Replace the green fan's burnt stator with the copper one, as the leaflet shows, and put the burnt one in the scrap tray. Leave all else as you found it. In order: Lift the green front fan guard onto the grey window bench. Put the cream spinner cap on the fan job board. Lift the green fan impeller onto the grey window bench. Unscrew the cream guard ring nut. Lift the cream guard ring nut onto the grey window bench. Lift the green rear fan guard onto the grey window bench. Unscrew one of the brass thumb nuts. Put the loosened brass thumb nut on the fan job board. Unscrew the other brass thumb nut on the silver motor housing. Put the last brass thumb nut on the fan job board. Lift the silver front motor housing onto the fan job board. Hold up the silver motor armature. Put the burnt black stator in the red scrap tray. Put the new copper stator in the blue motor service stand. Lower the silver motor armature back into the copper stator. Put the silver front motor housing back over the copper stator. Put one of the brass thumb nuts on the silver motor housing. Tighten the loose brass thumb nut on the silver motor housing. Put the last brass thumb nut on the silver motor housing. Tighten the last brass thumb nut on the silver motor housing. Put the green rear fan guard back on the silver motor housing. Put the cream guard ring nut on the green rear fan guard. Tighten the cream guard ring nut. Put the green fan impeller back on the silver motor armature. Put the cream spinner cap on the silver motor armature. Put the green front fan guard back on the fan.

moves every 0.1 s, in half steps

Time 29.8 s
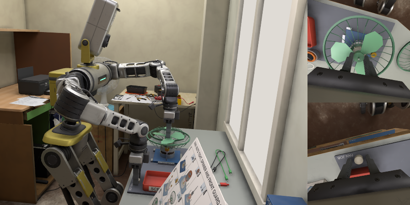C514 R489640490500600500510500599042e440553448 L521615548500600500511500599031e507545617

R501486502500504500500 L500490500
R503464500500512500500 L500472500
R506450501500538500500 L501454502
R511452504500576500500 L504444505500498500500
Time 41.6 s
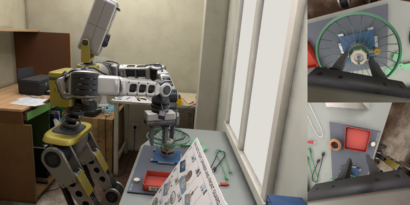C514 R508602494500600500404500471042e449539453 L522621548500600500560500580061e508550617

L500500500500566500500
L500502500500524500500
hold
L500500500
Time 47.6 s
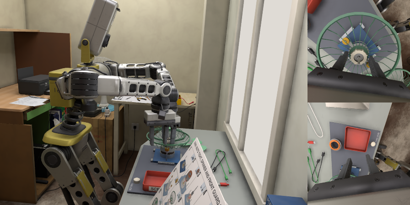C514 R508602494500600500404500471042e449539453 L521620548500600500460500591061e507548616

L500500500500606500500
L502500499500566500500
L500500500500524500500
hold
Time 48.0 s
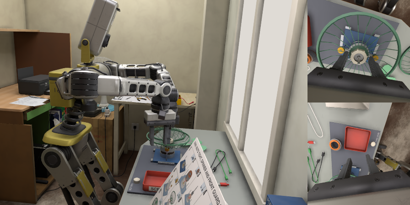C514 R508602494500600500404500471042e449539453 L522620548500600500509500600061e508549617

hold
L500500500500484500483
L500500500500464500500
L500500500500432500500e499490496
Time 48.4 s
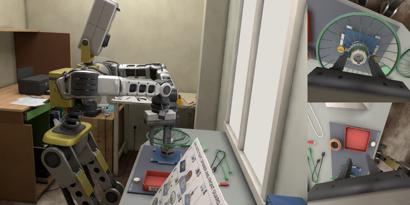C514 R508602494500600500404500471042e449539453 L521620548500600500497500600061e508549617

L500500500500404500500
L502500499500390500500
L500500500500388500500
L500500500500388500500
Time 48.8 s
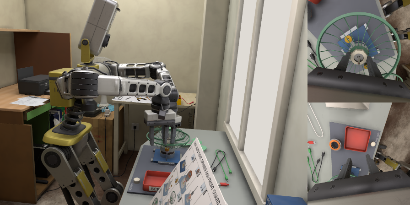C514 R508602494500600500404500471042e449539453 L522620548500600500429500570049e507547616

L500500500500388500500e497486497
L500500500500388500500
L500500500500388500500
L500500500500388500500
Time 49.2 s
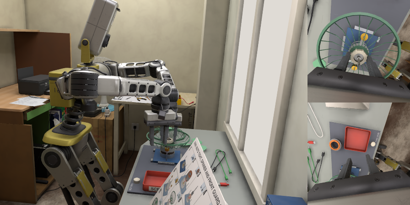C514 R508602494500600500404500471042e449539453 L522620548500600500400500495049e507545615

L498500501500388500500
L498500501500388500500
L498500501500388500500e497482493
L498500501500386500500
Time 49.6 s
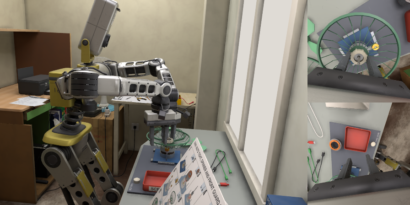C514 R508602494500600500404500471042e449539453 L522620548500600500436500423049e506542615

L498500501500386500500
L498500501501388502500
L498500501501388502500
L498500501500388500500
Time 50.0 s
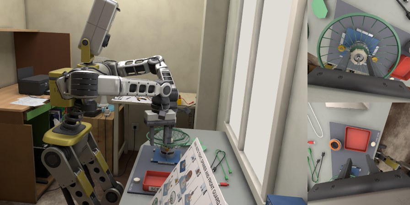C514 R508602494500600500404500471042e449539453 L522620548500600500514500401049e505539613

L499500498500388500500
L499500498501388502500
L499500498500388500500e491480486
L500500500500388500500
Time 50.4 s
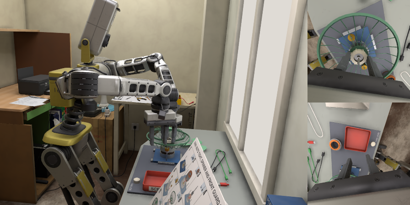C514 R508602494500600500404500471042e449539453 L522620548500600500583500444049e504535611

L500500500500394500500
L500500500500434500500
L499500498500476500500
hold
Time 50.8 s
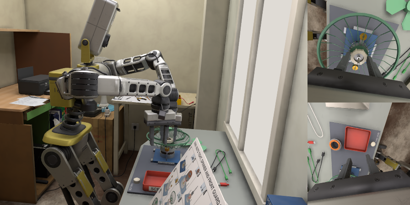C514 R508602494500600500404500471042e449539453 L522620548500600500600500491049e503533610

hold
L500500500500516500512
L500500500500536500500
L500500500500572500500
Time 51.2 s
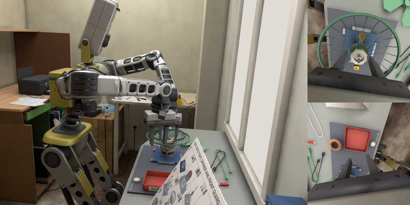C514 R508602494500600500404500471042e449539453 L521620548500600500598500479061e503533610

L500500500500602500500
L501500502500618500500
L500500500500620500500
L500500500500620500500
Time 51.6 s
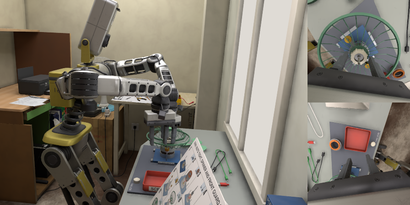C514 R508602494500600500404500471042e449539453 L521620548500600500552500414061e505537613

L500500500500620500500
L500500500500622500500
L500500500500622500500e503508503
L500500500500620500500
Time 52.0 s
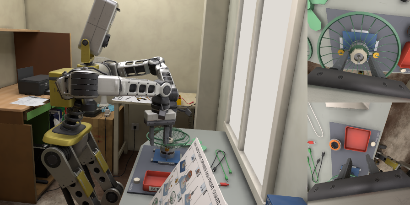C514 R508602494500600500404500471042e449539453 L521620548500600500465500406061e506541614

L502500499500620500500
L500500500500620500500
L500500500500620500500
L500500500500620500500
